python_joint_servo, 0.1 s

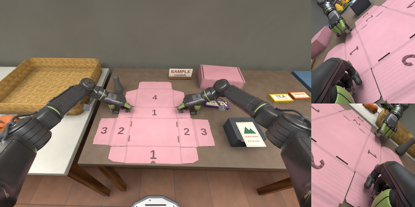R joints 62 32 -75 51 122 -66 -89, 547 -160 2, 0 19 -98, 2 98 19, 22, tips 18 20 107, 17 70 107, 6 43 74, -10 40 66, -22 39 60. L joints 58 30 -63 47 112 -72 -91, 551 173 2, 1 -19 -98, 1 98 -19, 23, tips 17 -19 108, 17 -70 108, 6 -44 74, -10 -40 66, -21 -39 60. Torso joints 428. Base. Head 0 49. Camera 98 0 594, 66 0 -75, 0 -100 0
right.servo_j([1.074, 0.555, -1.306, 0.886, 2.129, -1.148, -1.553])
right.gripper.move(0.022)
right.move_thumb(0.018, 0.020, 0.107)
right.move_index(0.017, 0.070, 0.107)
right.move_middle(0.006, 0.043, 0.074)
right.move_ring(-0.010, 0.040, 0.066)
right.move_little(-0.022, 0.039, 0.060)
left.servo_j([1.008, 0.521, -1.095, 0.824, 1.961, -1.262, -1.582])
left.gripper.move(0.023)
left.move_thumb(0.017, -0.019, 0.108)
left.move_index(0.017, -0.070, 0.108)
left.move_middle(0.006, -0.044, 0.074)
left.move_ring(-0.010, -0.040, 0.066)
left.move_little(-0.021, -0.039, 0.060)
torso.move(0.428)
base.move(0.000, 0.000, 0.000)
head.move(0.002, 0.850)

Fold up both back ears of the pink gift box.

right.servo_j([1.062, 0.531, -1.303, 0.865, 2.140, -1.150, -1.571])
right.gripper.move(0.008)
right.move_thumb(0.016, 0.027, 0.106)
right.move_ring(-0.010, 0.040, 0.067)
right.move_little(-0.021, 0.039, 0.060)
left.servo_j([0.999, 0.498, -1.094, 0.803, 1.971, -1.262, -1.599])
left.gripper.move(0.008)
left.move_thumb(0.017, -0.029, 0.105)
left.move_middle(0.006, -0.043, 0.074)
left.move_little(-0.021, -0.040, 0.060)
